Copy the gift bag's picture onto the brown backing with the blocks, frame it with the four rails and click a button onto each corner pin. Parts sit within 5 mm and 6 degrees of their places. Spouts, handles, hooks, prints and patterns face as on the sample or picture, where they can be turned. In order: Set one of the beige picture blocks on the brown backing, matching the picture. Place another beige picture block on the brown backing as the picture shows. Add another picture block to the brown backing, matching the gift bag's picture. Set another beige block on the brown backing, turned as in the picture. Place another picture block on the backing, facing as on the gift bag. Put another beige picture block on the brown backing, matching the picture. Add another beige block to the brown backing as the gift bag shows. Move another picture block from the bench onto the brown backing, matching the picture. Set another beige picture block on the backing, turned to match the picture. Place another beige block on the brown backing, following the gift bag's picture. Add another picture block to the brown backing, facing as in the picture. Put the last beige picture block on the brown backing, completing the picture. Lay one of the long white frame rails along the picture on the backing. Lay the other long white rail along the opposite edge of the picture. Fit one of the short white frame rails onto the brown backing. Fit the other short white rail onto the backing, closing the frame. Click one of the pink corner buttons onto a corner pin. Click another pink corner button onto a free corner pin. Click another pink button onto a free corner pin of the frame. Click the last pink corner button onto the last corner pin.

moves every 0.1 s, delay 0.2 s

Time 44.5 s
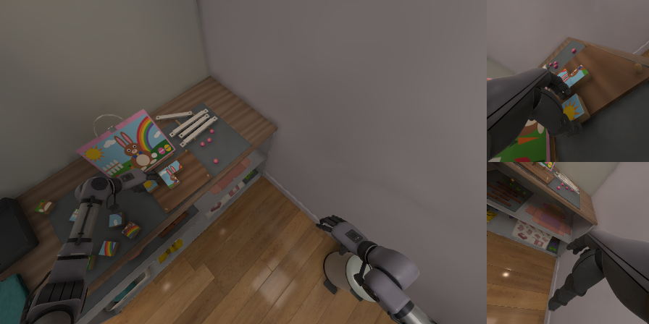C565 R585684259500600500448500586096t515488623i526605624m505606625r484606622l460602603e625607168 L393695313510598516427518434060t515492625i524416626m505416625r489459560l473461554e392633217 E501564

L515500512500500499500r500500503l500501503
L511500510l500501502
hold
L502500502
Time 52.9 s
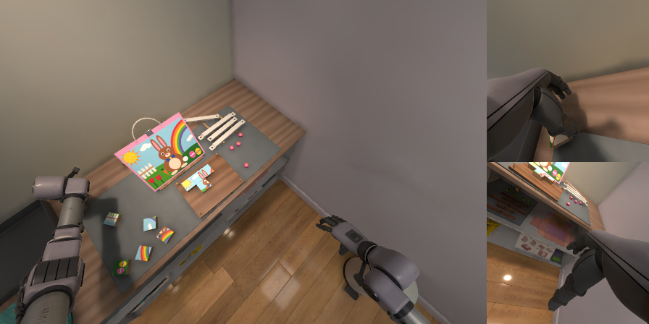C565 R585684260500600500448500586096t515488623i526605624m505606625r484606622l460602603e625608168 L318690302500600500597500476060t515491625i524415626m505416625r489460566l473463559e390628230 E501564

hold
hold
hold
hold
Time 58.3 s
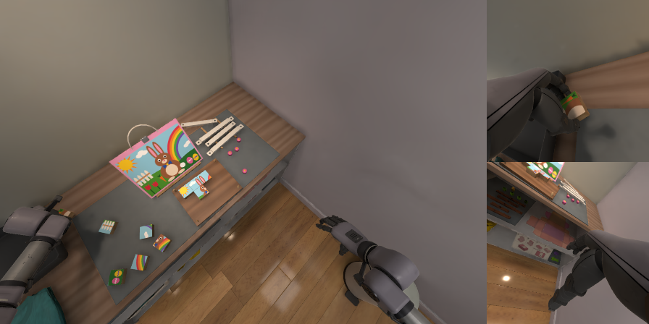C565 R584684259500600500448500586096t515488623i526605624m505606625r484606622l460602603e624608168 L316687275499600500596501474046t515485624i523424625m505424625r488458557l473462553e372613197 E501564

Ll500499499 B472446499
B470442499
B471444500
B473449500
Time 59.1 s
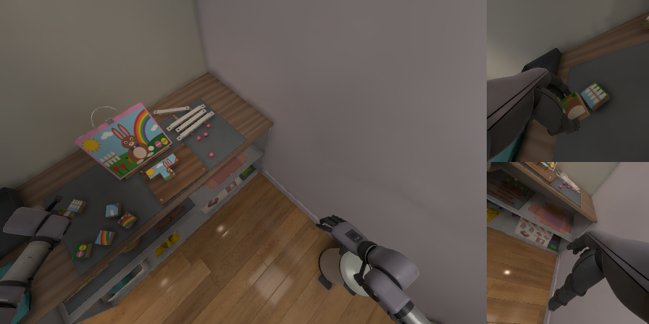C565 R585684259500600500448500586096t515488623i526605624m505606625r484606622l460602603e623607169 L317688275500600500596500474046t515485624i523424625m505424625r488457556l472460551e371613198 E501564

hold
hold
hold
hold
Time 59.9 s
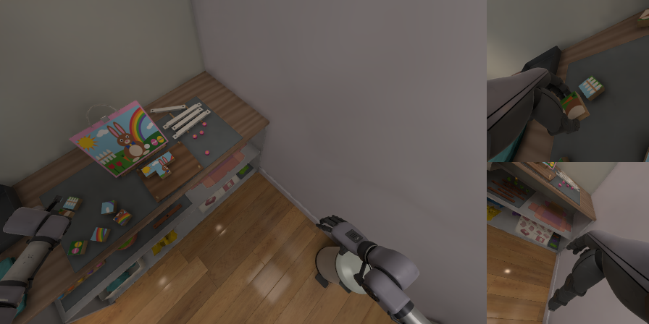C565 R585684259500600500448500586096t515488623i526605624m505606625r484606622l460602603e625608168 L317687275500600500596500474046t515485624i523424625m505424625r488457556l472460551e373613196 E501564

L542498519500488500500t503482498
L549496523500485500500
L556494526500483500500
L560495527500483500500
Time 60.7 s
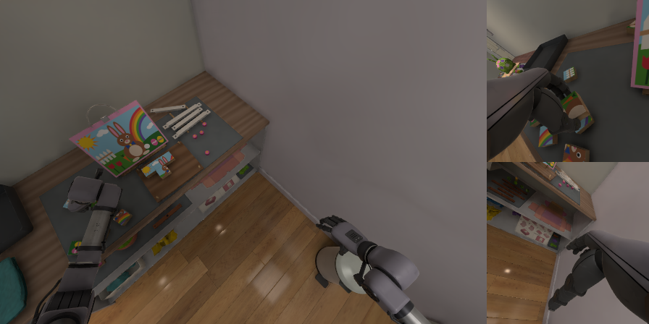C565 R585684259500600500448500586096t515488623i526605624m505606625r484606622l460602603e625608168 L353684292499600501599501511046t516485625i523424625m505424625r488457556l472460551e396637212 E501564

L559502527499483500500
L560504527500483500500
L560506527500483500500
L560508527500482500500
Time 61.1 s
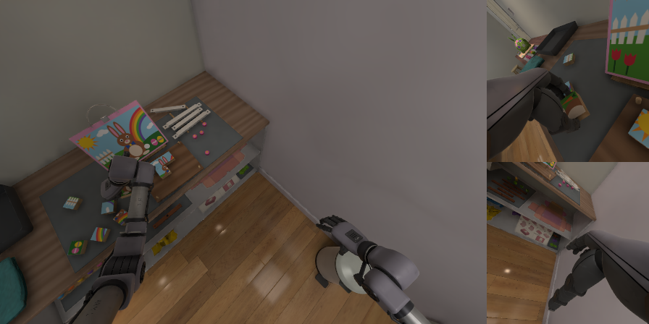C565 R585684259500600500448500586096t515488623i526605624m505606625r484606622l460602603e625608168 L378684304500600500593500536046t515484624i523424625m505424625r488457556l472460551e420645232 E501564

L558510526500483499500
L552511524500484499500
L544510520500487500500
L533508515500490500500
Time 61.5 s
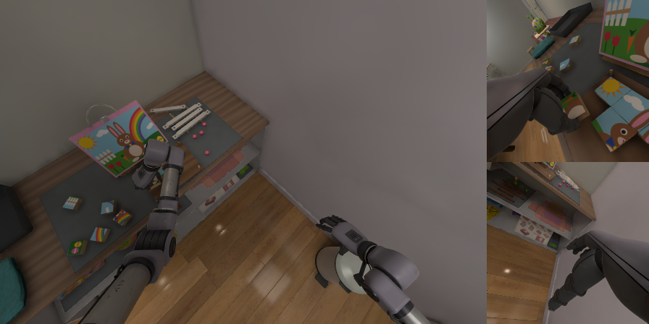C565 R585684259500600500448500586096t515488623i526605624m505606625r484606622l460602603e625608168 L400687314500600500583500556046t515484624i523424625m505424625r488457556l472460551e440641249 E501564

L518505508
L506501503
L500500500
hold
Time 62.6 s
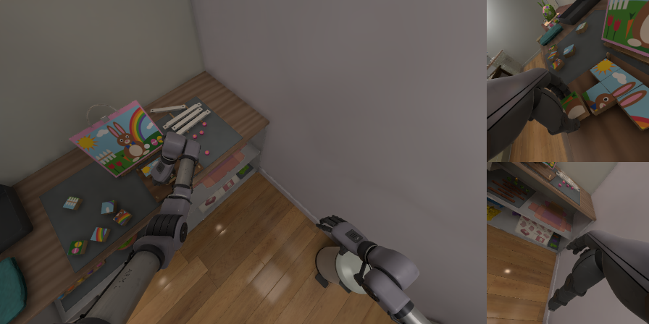C565 R585684259500600500448500586096t515488623i526605624m505606625r484606622l460602603e625608168 L414691321500600500574500568046t515484624i523424625m505424625r488457556l472460551e449634259 E501564

L499508499
L498516499500501500500
L498518500
L498514502501501500500
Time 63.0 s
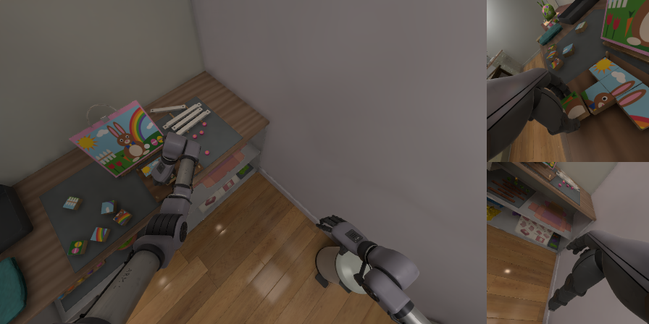C565 R585684259500600500448500586096t515488623i526605624m505606625r484606622l460602603e625608168 L414693321500600500574500567046t515484624i523424625m505424625r488457556l472460551e449634259 E501564

L499507502
hold
L500500500
hold
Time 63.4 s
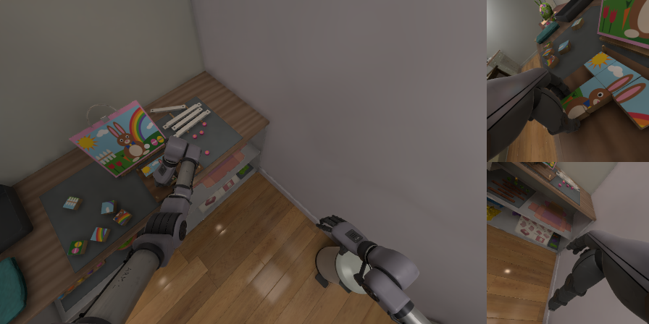C565 R585684259500600500448500586096t515488623i526605624m505606625r484606622l460602603e625608168 L413698321500600501575500567046t515484624i523424625m505424625r488457556l472460551e448633260 E501564

Lt502487498i500507499m500507499
Lt501495500i500502500m500502500
Lt500501500i500499500m500499500
hold
Li500499500
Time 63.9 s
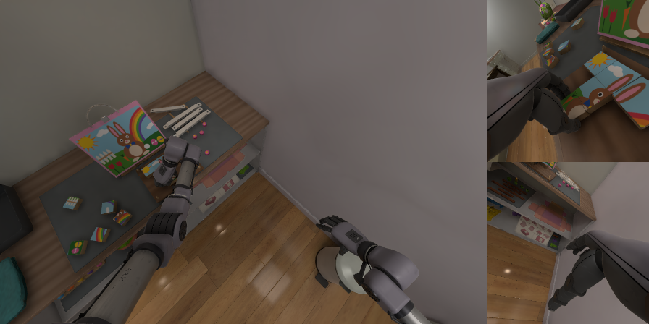C565 R585684259500600500448500586096t515488623i526605624m505606625r484606622l460602603e625608168 L413698321500600501575500567047t515486625i523423626m505423626r488457556l472460551e448633260 E501564

Lt500501500i500499500m500499500
L500498500t500503500i500497500m500497500
L500487500t500506500i501494500m500493500r500501503l500501502
L496476499500501500500t500504500r500501505l500502505
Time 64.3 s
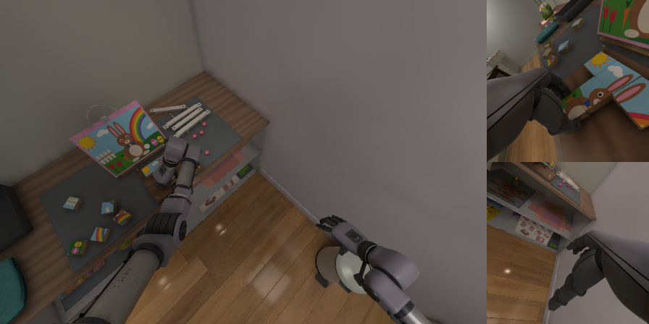C565 R585684259500600500448500586096t515488623i526605624m505606625r484606622l460602603e625608168 L413698321500600501575500567050t515487625i523421626m505422626r488457556l472460551e448633260 E501564

L481475495500504500500r500501505l501502506
L463480490499509500500m500499500r500501505l500501505
L448487486499512500500r500501505l500500503
L442492485500514500500t500499500l500500502
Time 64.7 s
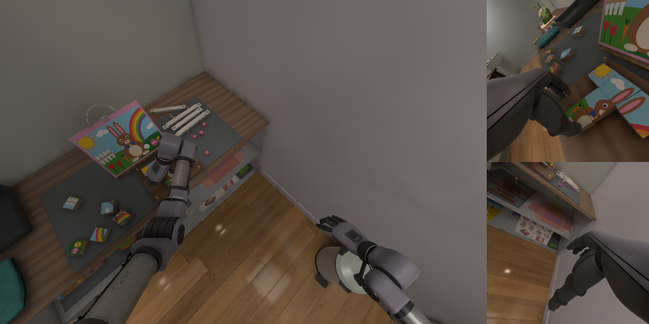C565 R585684259500600500448500586096t515488623i526605624m505606625r484606622l460602603e625608168 L408689320500600501577500563061t515491625i524416626m505415625r488459561l473462557e446635257 E501564

L438494484500515500500
L438494484500515500500
L440495484500515500500
L438496484500515501500
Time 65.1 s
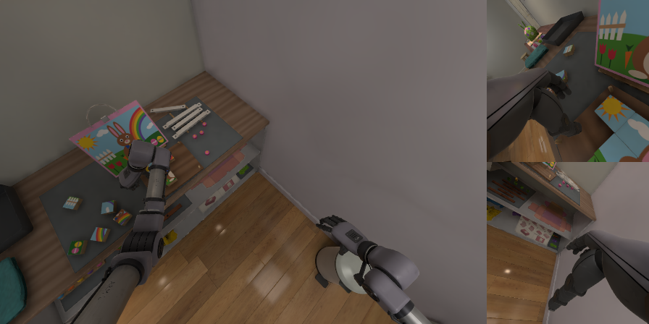C565 R585684259500600500448500586096t515488623i526605624m505606625r484606622l460602603e625607168 L384685313500600500589500546060t515491625i524416626m505415625r489460565l473462559e431640247 E501564

L438498483500515501500
L439499484500515500500
L439501484500515500500
L439502484500515500500
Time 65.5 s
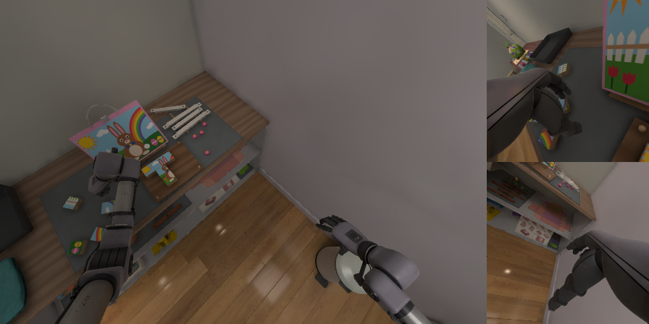C565 R585684259500600500448500586096t515488623i526605624m505606625r484606622l460602603e625607168 L358684306500600500597500526060t515491625i524416626m505415625r489460566l473462559e413640236 E501564

L439506483501515500500
L440508484501515500500
L441510484500514501500
L445511486500513501500
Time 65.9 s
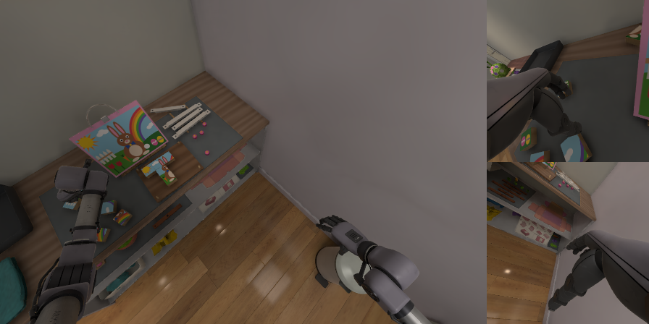C565 R585684259500600500448500586096t515488623i526605624m505606625r484606622l460602603e625607168 L333686299501600499600499504060t515491625i524416626m505415625r489460566l473462559e395633226 E501564

L454511487501511500500
L466509490501508500500
L481505494
L494503499500501501500
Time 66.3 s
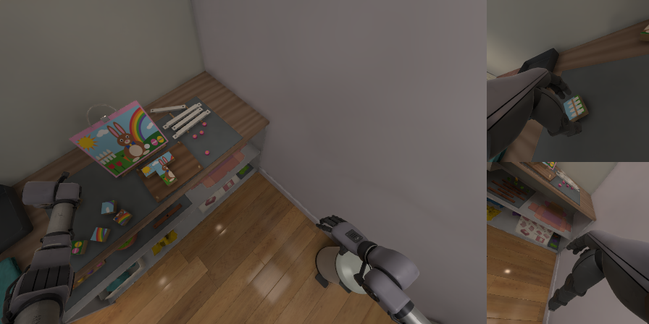C565 R585684259500600500448500586096t515488623i526605624m505606625r484606622l460602603e625607168 L312690293501600499599499486060t515491625i524416626m505415625r489460566l473462559e387626225 E501564

hold
hold
L500500499
hold
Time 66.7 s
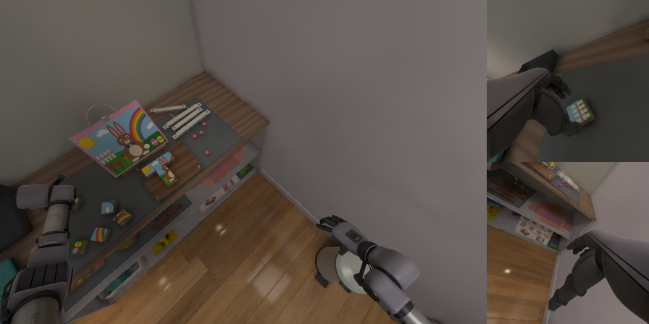C565 R585684259500600500448500586096t515488623i526605624m505606625r484606622l460602603e625608168 L308691292500600499599500483060t515491625i524416626m505415625r489460566l473462559e386625227 E501564

L499506499
L499516499
L500523499501500500500
L500524500
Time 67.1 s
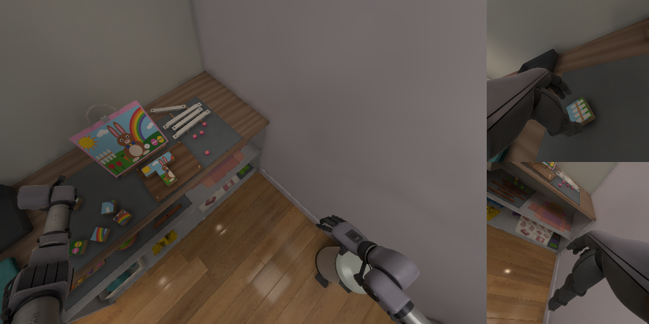C565 R585684259500600500448500586096t515488623i526605624m505606625r484606622l460602603e625608168 L308692291500600499599500483060t515491625i524416626m505415625r489460566l473462559e386625228 E501564

L500518500
L500508500500500500500
L500502500
hold
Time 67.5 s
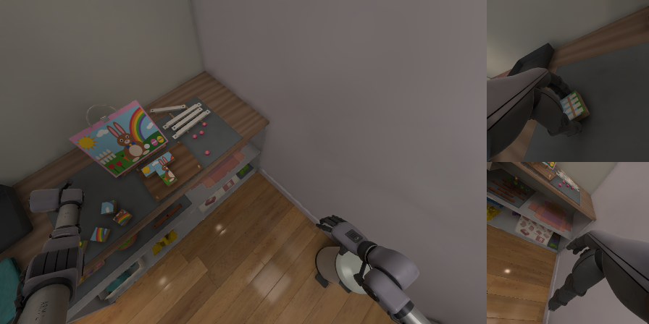C565 R585684259500600500448500586096t515488623i526605624m505606625r484606622l460602603e625608168 L308701291500600500599500484060t515491625i524416626m505415625r489460566l473462559e390625235 E501564

hold
Lt500497500i500503500m500504500
Lt500496500i500505500m500505500
Lt500496500m500505500
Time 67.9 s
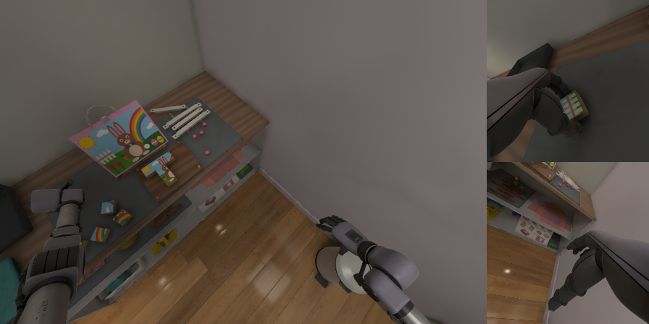C565 R585684259500600500448500586096t515488623i526605624m505606625r484606622l460602603e625608168 L308701291500600500599500483060t515491625i524416626m505415625r489460566l473462559e391625236 E501564

Lt500496500i500505500m500505500
Lt500496500i500505500m500505500
Lt500496500i500505500m500505500
Lt500498500i500501500m500501500
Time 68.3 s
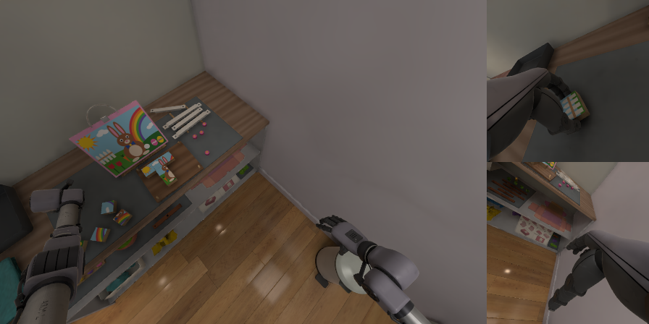C565 R585684259500600500448500586096t515488623i526605624m505606625r484606622l460602603e625608168 L308701291500600500599500483049t515486625i523422626m505422626r489460566l473462559e391625236 E501564

L500498500t501491499i500503500m500503499r500500499l500500499
L499487500t501484498i500506499m500506498r500500497l500500497
L500474500500501500500t501482497i499508499m500508498
L508468502500507500500t501481496i499511498m500510497r500500497l500500498
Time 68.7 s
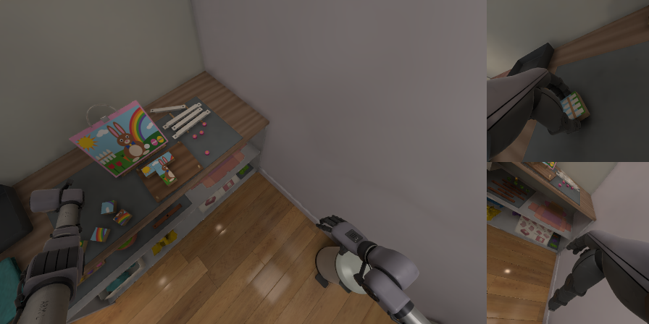C565 R585684259500600500448500586096t515488623i526605624m505606625r484606622l460602603e625608168 L308700291500600500599500484047t515485625i523423626m505423626r489460565l473462559e390625235 E501564

L519470505500515500500t501482497r500500497l500500498
L532480509500524499500l500500498
L540490511500531499500m500510498r500500497l500500498
L544495512500534499500
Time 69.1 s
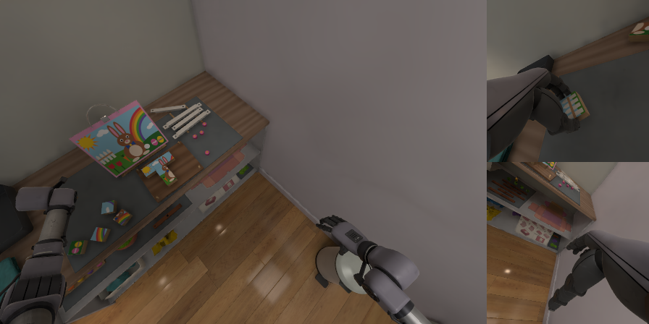C565 R585684259500600500448500586096t515488623i526605624m505606625r484606622l460602603e625608168 L313688293499600500595501469046t515484624i523424625m505424625r489459561l473462555e384625221 E501564

L544496512500534499500r500499497l500499498
L544495513500534499500
L544495513501535499500
L543496513501534499500t502481497r500499499l500499499
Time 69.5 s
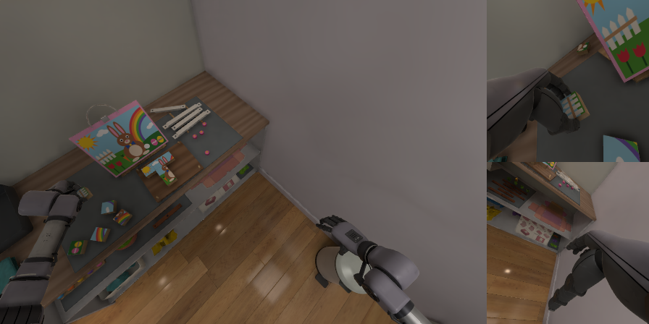C565 R585684259500600500448500586096t515488623i526605624m505606625r484606622l460602603e625608168 L331685298499600499570500429045t514485624i523424625m505424625r488459558l473462553e380622207 E501564

L543497513500535499500
L542498514500534499500
L543499514501535499500r500499499l500499499
L543502513501534499500
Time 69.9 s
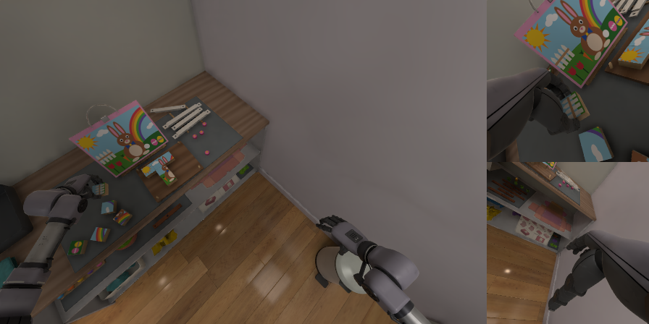C565 R585684259500600500448500586096t515488623i526605624m505606625r484606622l460602603e625608168 L349684303500600499528499404045t515485624i523424625m505424625r488458556l472461552e378619203 E501564

L544504513500535499500
L545506514500535499500
L544507515500535500500
L542509514500533500500
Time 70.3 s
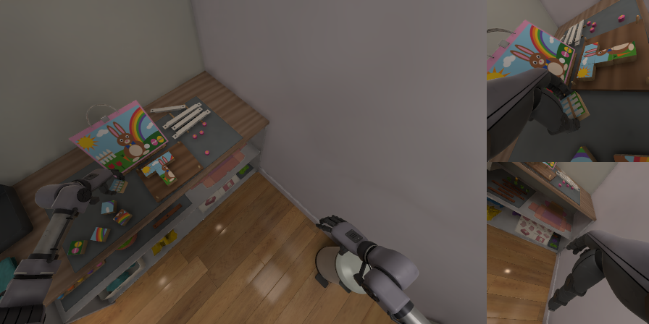C565 R585684259500600500448500586096t515488623i526605624m505606625r484606622l460602603e625608168 L367685309500600499479499402045t515485624i523424625m505424625r488457555l472460551e380622207 E501564

L541510513500532499500
L535509511500527499500
L527507508500521499500
L515504504500511500500
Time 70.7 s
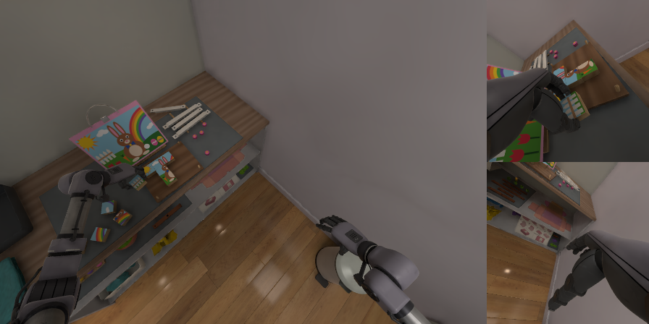C565 R585684259500600500448500586096t515488623i526605624m505606625r484606622l460602603e625608168 L385689314500600500437500423045t515485624i523424625m505424625r488457555l472460551e389630219 E501564

L505501501500504500500
hold
hold
L498508501
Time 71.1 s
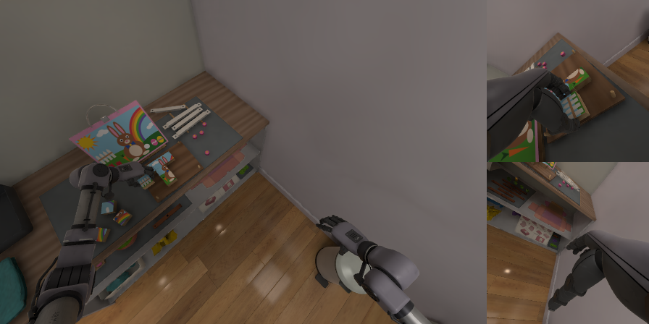C565 R585684259500600500448500586096t515488623i526605624m505606625r484606622l460602603e625608168 L390691316500600500426500433045t515485624i523424625m505424625r488457555l472460551e395633226 E501564

L498516502
L498518503
L498513503
L497507502
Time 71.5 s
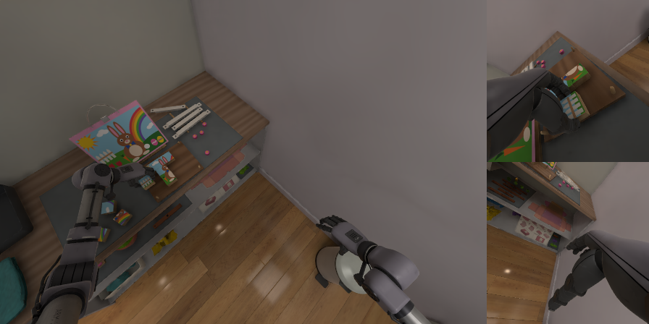C565 R585684259500600500448500586096t515488623i526605624m505606625r484606622l460602603e625608168 L390695316500600500426500433045t515485624i523424625m505424625r488457555l472460551e396633227 E501564

hold
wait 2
Lt501491499i500505499m500505499
Lt500501500i500501500m500501500
Li500499500m500499500
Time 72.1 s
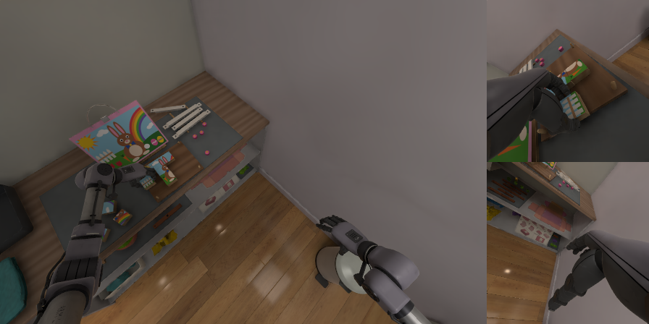C565 R585684259500600500448500586096t515488623i526605624m505606625r484606622l460602603e625608168 L389697317500600500426500433045t515485624i523424625m505424625r488457555l472460551e398634230 E501564

hold
Lt500499500i500498500m500499500
L500500499501500499500t500501500m500499500
L500498498505500494500t500504500i500495500m500494500r500500501
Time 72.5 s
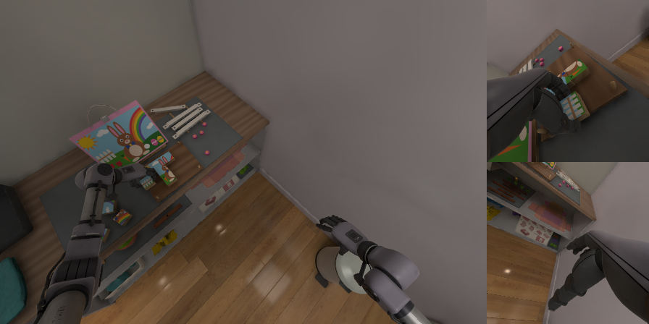C565 R585684259500600500448500586096t515488623i526605624m505606625r484606622l460602603e625608168 L389697317500600500426500433049t515487624i523423625m505423626r488457555l472460551e398634230 E501564

L499495496510500490500t500505500i501494500m500493500r500502505l500501504
L500494498511500489500t500503500r500501505l501503505
L504496502509500490500r500501505l501502506
L511498509506500494500r500501505l500501504
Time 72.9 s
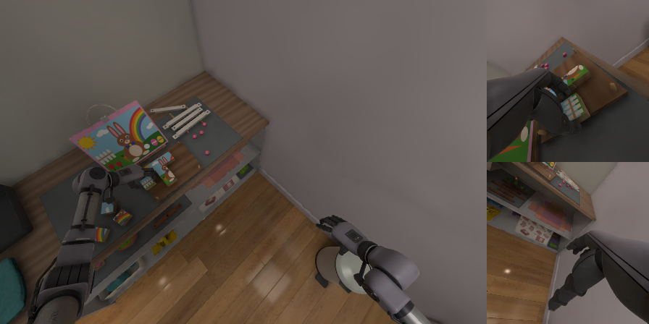C565 R585684259500600500448500586096t515488623i526605624m505606625r484606622l460602603e625608168 L389696316509599509427513433059t514491624i524417625m505417626r488458559l472461553e394632226 E501564

L514499512r500501505l500500503
L515499512r500501504l500500502
L512499510
L506500505
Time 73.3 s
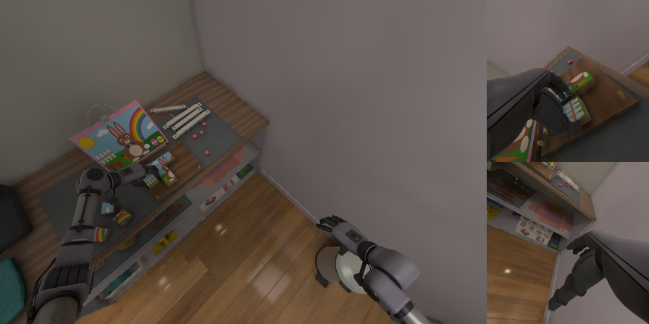C565 R585684259500600500448500586096t515488623i526605624m505606625r484606622l460602603e625608168 L393695320516597516428522434061t514491624i524416625m505415626r489459564l473462558e394632226 E501564

hold
hold
hold
L498492499500500499500
L495484496499500499500
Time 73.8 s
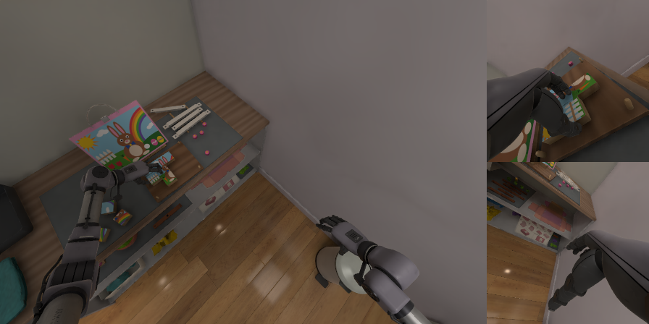C565 R585684259500600500448500586096t515488623i526605624m505606625r484606622l460602603e625608168 L396695322516597516428522435061t514491624i524416625m505415626r489460566l473462559e396633228 E501564

L491481490498498500500
L488482481498496501500
L481488468496493503500
L473493456495490504500
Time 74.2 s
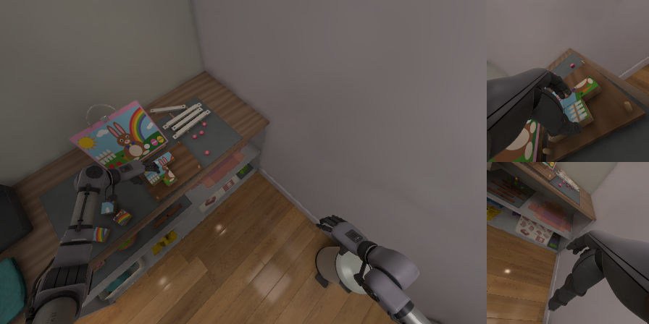C565 R585684259500600500448500586096t515488623i526605624m505606625r484606622l460602603e625608168 L394690320516598515429522433061t514491624i524416625m505415626r489460566l473462559e393632224 E501564

L468496448494488504500
L467498445493487504500
L469504447493487504500
L472509450494489504500
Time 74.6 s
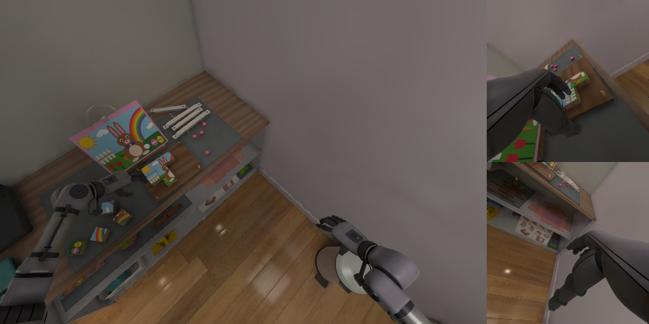C565 R585684259500600500448500586096t515488623i526605624m505606625r484606622l460602603e625607168 L384686303509599510437513423061t514491624i524416625m505415626r489460566l473462559e378620205 E501564

L475512457495491504500
L481511468496493503500
L490507483497496502500
L496502494499498501500
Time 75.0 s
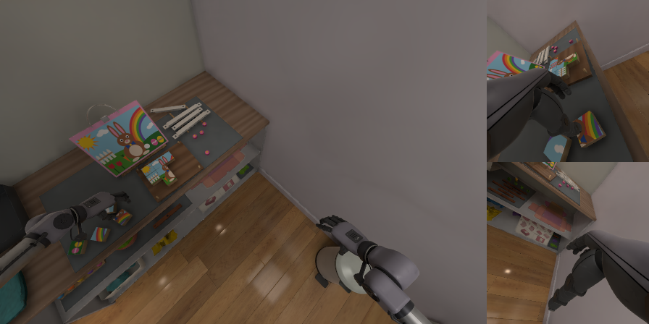C565 R585684259500600500448500586096t515488623i526605624m505606625r484606622l460602603e625607168 L372689282502600502450503413061t514491624i524416625m505415626r489460566l473462559e365593196 E501564

L499500499
hold
L500502500
L500510499
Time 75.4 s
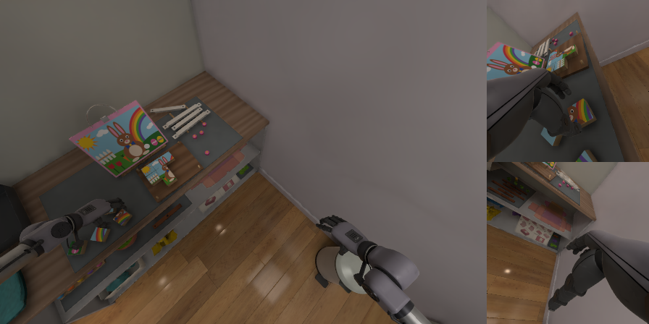C565 R585684259500600500448500586096t515488623i526605624m505606625r484606622l460602603e625608168 L369691278500600500454500411061t514491624i524416625m505415626r489460566l473462559e363588197 E501564

L500520498
L501524498500501501500
L501523499
L500514500
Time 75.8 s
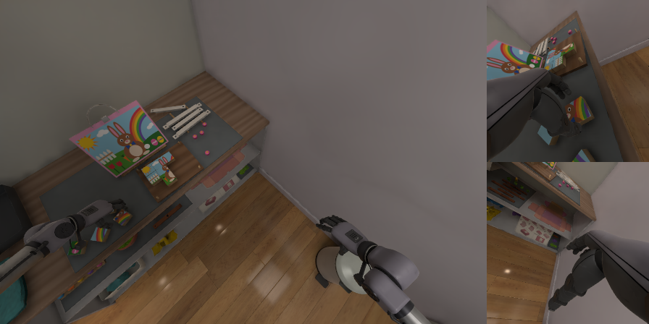C565 R585684259500600500448500586096t515488623i526605624m505606625r484606622l460602603e625608168 L369695277500600500454500411061t514491624i524416625m505415626r489460566l473462559e366597193 E501564

L500505500500500500500
hold
hold
Lt501498500i500502500m500502500
